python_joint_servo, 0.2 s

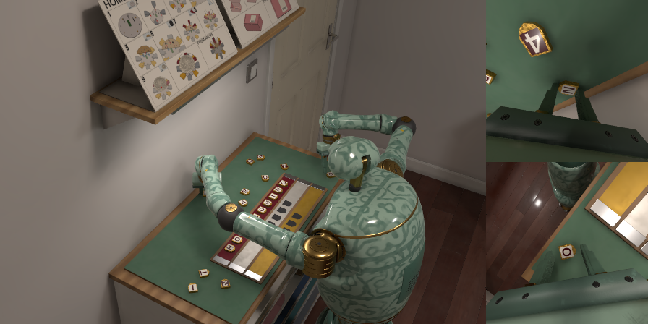R joints 142 83 -128 116 147 -117 104, 379 -391 49, -24 15 -96, 55 84 0, 51. L joints 102 7 -87 48 113 -80 11, 711 25 28, 25 -30 -92, 78 62 1, 34. Torso joints 209. Base. Camera -316 1269 1407, 45 -65 -61, -81 -59 3
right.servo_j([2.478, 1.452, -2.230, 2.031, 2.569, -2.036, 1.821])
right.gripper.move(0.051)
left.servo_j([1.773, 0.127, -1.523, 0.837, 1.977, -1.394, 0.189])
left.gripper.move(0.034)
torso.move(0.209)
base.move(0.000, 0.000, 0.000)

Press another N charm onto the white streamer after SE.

left.servo_j([1.774, 0.128, -1.523, 0.839, 1.978, -1.396, 0.190])
left.gripper.move(0.000)
